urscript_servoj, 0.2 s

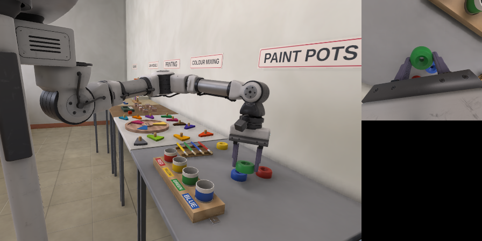R joints -11 99 91 98 77 86 73, 636 -329 864, -9 -4 -100, -37 93 -1, 54. Torso joints 559. Base. Camera 97 -594 1130, 67 70 -23, 73 -68 5
servoj([-0.2000, 1.7200, 1.5841, 1.7053, 1.3360, 1.5042, 1.2665])
rq_move(130)
set_torso([0.559])
set_base([0.000, 0.000, 0.0000])

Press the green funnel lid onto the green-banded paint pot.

servoj([-0.3187, 1.7295, 1.5415, 1.8921, 1.2887, 1.5009, 1.1954])
rq_move(143)
